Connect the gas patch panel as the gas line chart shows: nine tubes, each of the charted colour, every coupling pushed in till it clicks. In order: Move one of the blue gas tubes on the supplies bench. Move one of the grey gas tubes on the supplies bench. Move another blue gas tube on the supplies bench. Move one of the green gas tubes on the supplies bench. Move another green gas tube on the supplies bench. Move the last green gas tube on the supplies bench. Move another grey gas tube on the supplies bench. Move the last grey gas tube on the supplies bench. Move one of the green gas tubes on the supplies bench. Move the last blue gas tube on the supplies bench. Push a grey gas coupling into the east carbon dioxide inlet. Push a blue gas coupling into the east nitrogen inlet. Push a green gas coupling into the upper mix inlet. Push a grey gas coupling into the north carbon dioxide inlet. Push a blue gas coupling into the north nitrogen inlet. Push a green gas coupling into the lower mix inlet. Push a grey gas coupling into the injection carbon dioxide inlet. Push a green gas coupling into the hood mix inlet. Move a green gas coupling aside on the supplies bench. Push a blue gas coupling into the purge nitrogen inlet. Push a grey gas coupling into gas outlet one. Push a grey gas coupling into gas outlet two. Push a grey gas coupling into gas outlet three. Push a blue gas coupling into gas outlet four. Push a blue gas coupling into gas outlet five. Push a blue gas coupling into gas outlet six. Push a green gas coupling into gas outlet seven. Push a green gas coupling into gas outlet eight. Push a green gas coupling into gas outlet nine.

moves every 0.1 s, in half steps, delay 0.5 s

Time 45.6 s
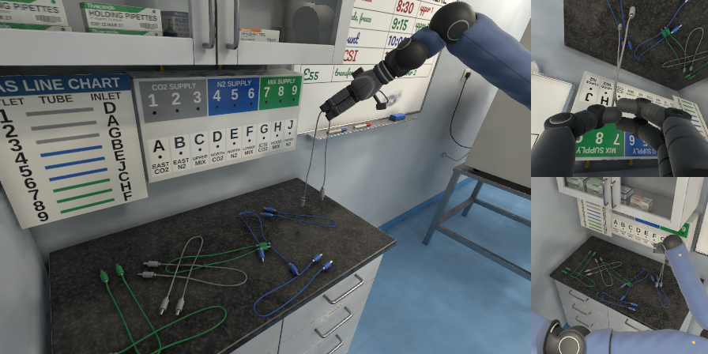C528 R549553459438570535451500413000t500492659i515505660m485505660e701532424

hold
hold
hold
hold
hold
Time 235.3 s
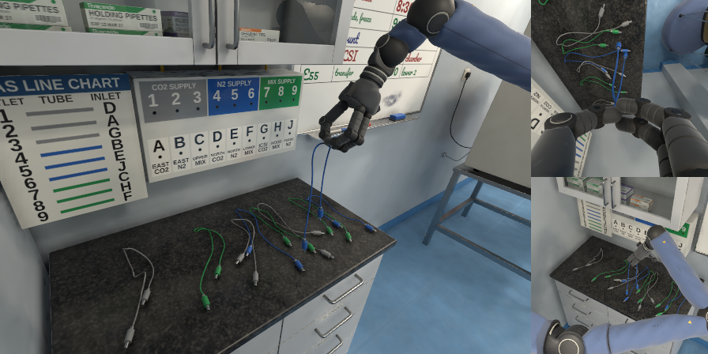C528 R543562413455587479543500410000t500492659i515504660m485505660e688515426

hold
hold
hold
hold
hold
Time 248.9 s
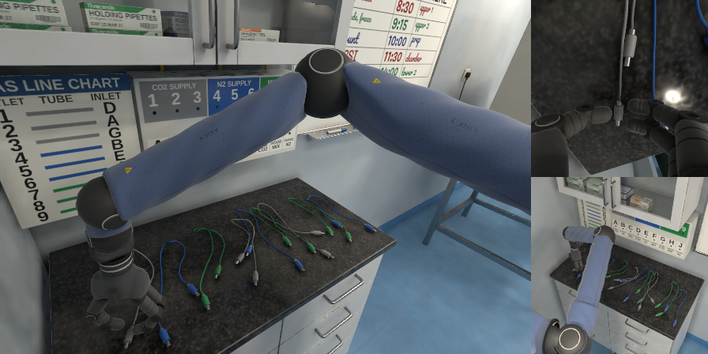C528 R431658346502600492599499513022t500477659i515521660m485521660e527520376

hold
Ri500501502
hold
R500500500t500505500i500497502m500496501
Ri500496501
Rt500505500i500496501m500495500
Rt500503500i500496501m500494500
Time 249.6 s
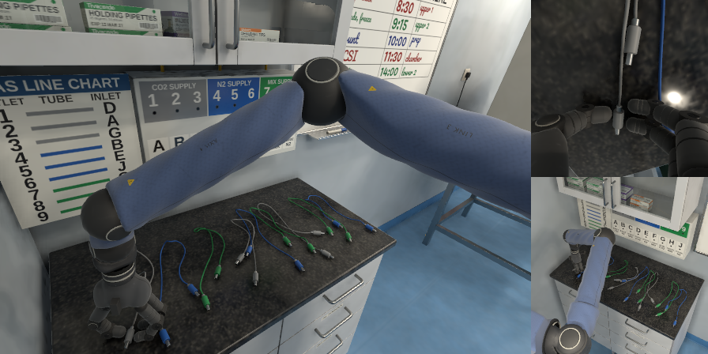C528 R431661345501600493599500513022t500477659i515521659m485521660e527522376

Rt500498500i500496501m500498500
Ri500496501m500500499
Ri500496500m500501499
Ri500496501
Ri500496501
Rt500501500i500501501
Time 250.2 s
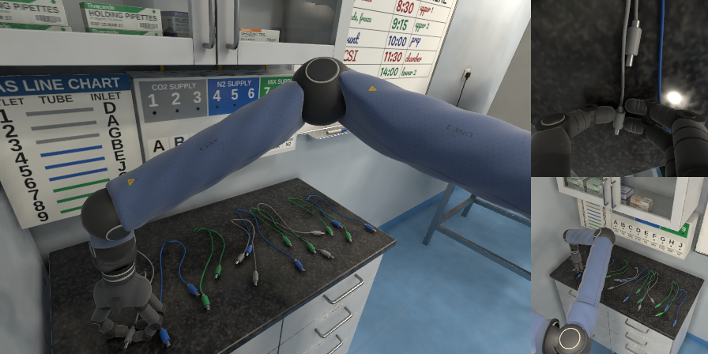C528 R431661346501600493599500513012t500482659i515516660m485516661e527522376

Rt500508497i500497498m500495498
Rt500515492i500492495m500489495
Rt500518489i500487492m500485492
R500496498t500517489i500486493m500485492
R500488498t500517490
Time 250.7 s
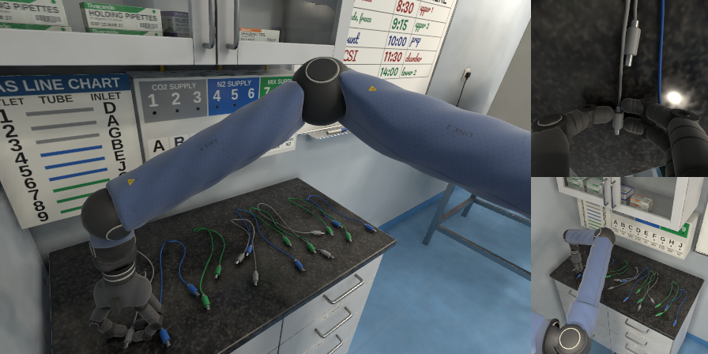C528 R432661346501600493599500513012t500480659i515511660m485516660e527522376

R500476498t500514492i500489495m500488494
R501462496t500512494i500490496m500490496
R501442496
R502424498500502500500t500513493
R500410502495516505500t500514491i500488494m500488494
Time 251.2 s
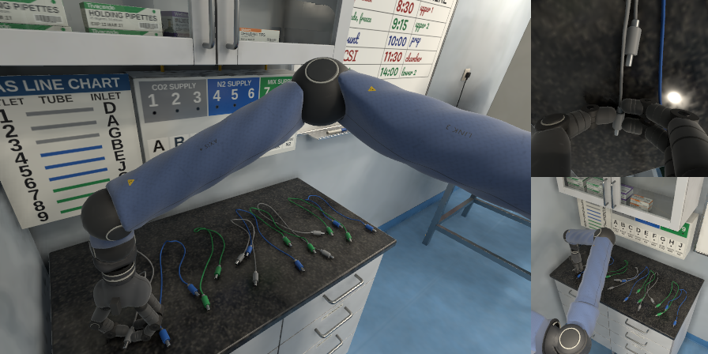C528 R431661346501600493599500513006t500484658i515511658m485514659e527522376

R498410509488532513500t500513493i500489495m500489495e556470556
R498432519478548521500t500515491i500488494m500487494e577496588
R499462523472560524500t500517490i500486493m500486493e590534608
R499478527466566523500t500519488i500485491m500485492e600566618
R502480528460566523500e608582617
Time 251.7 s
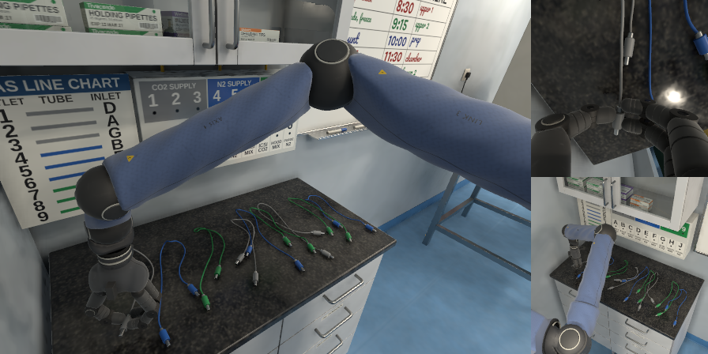C528 R431645346499600492600502509006t500484658i515511660m485514660e532513379

R502474530453566522500m500484492e617588611
R507468535447568519500
R512462540442568516500
R518456549436566515500
R523450552429564513500
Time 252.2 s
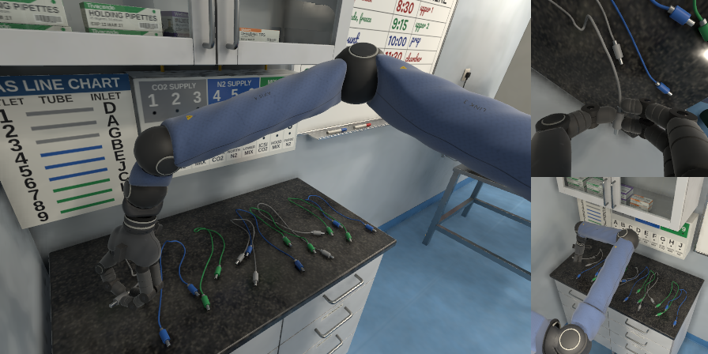C528 R430634352468591473585515450006t500484658i515511660m485513660e555520405

R531448559424558509500
R535444562422554508500e633602542
R541440569417548505500e629598531
R546434574413544502500e627592521
R550436584410536500500e619590512
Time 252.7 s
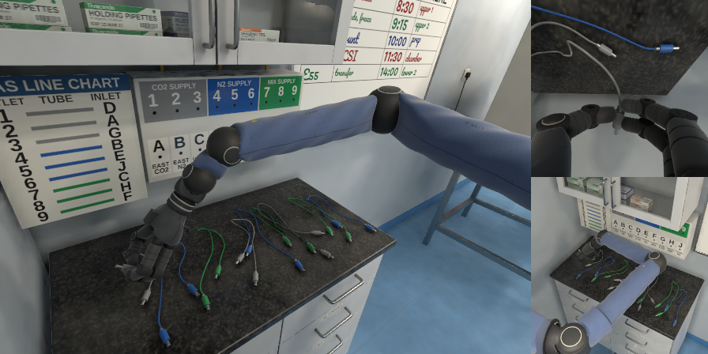C528 R432623363441569459546487412005t500484659i515510660m485513660e587545428

R549426590410530500500
R544428597412522498500
R531432600420516498500
R493440604443510500500e507536494
R457452599467504501500
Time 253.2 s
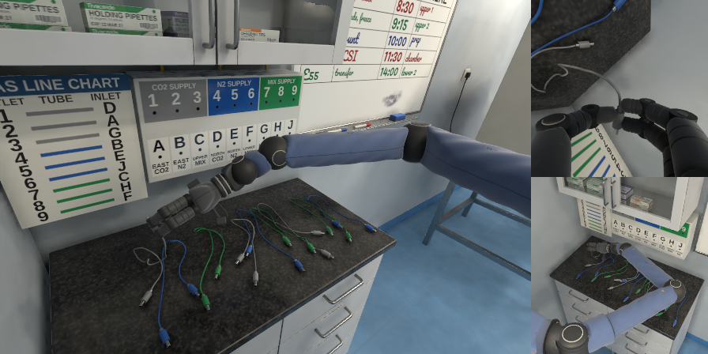C528 R442606381421536450509426433005t500484659i515510659m485513660e620567437

R439466582
R445480562
R462486545
R479492529
R490496510t500516490i500487493m500487493
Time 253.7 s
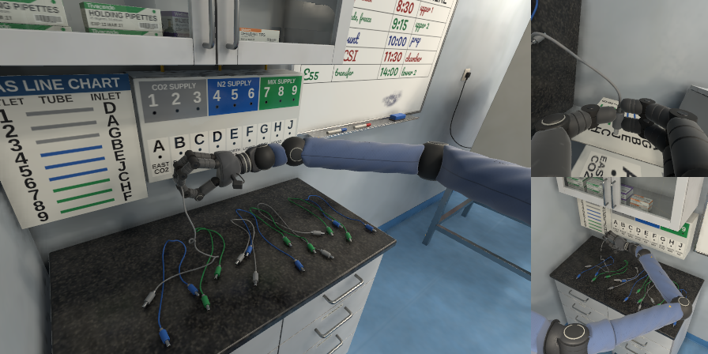C528 R443589408415509448499401484005t500484659i515510659m485513660e629577436

Rt500514492i500489495m500489494
R499496496500502500500
hold
hold
hold
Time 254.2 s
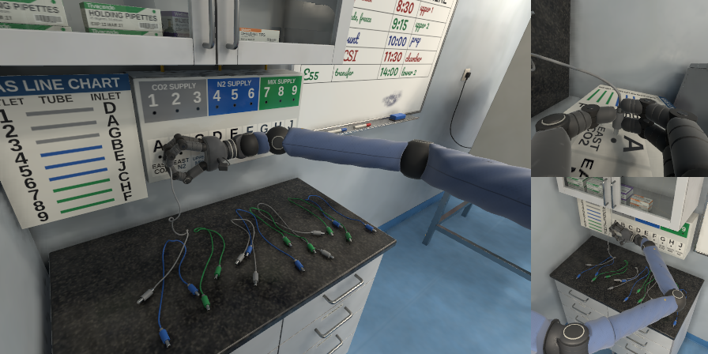C528 R434587420415508448499401486005t500484659i515510659m485513660e619576435

hold
hold
hold
hold
hold
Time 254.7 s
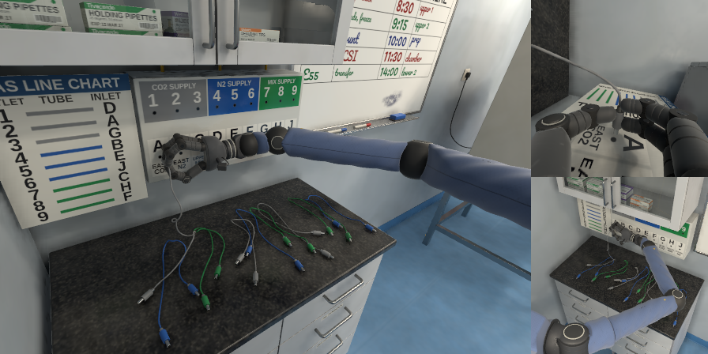C528 R434587419415508449499401486006t500484659i515511660m485513660e619576435

hold
hold
hold
R501498504498500500500
R500498508496500499500
